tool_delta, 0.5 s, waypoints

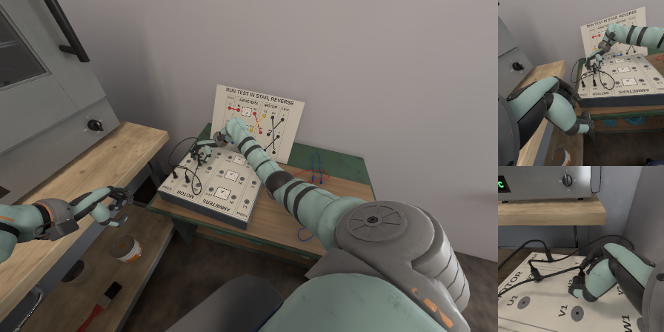R -162 505 452, -32 69 -64, -87 4 48, 8, tips 15 24 91, 15 54 92, 6 36 62. L -244 388 179, 47 88 8, 18 0 -98, 11, tips 14 -22 90, 14 -57 92, 6 -36 62. Base. Head -36 41. Camera 613, 7 75 66, 100 -9 0

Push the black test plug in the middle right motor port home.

R504497494500500500499t499499500i500500500m500500500 L500500500499499500501t500500500i500500500m500500500 B500500501 E500500
